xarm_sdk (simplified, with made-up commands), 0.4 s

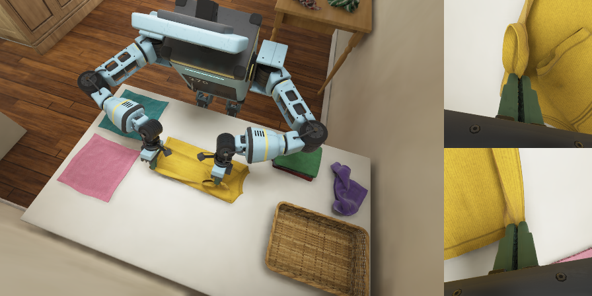R 528 -123 46, 36 0 -93, 93 -1 36, 3. L 518 181 95, 34 -1 -94, -94 1 -34, 3. Base. Camera 810 250 969, -45 -10 -88, -31 95 5
right.set_servo_cartesian([527.7, -122.5, 45.5, 158.7, -0.2, 89.8])
right.set_gripper_position(20)
left.set_servo_cartesian([518.1, 181.2, 94.7, -160.2, -0.4, -90.5])
left.set_gripper_position(25)
base.move(0.0, 0.0, 0.0)

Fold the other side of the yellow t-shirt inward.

right.set_servo_cartesian([515.6, -123.2, 41.9, 152.0, -0.3, 89.8])
right.set_gripper_position(3)
left.set_servo_cartesian([478.0, 182.2, 77.7, -154.3, -0.4, -90.6])
left.set_gripper_position(7)
